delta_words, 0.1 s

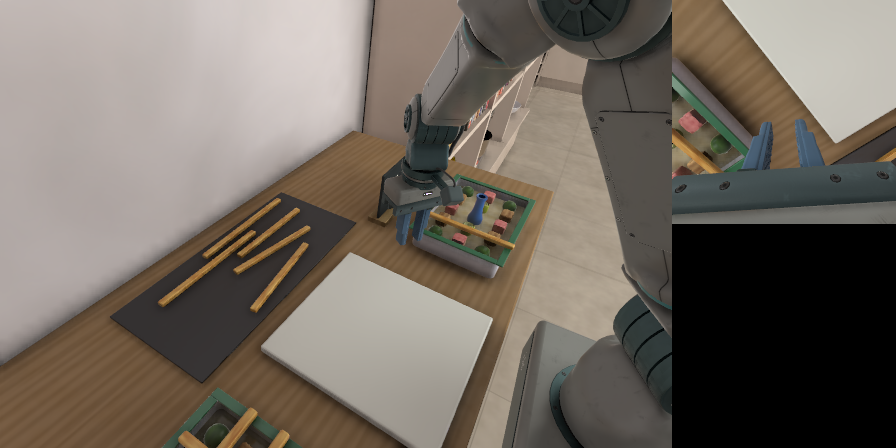R 155 447 545, 1 100 1, -92 1 -40, 24. Base. Camera 537, 3 62 79, 100 -4 0

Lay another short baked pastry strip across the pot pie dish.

R left 47 down 7 near 13 cw 9 tipleft 1 B500500500
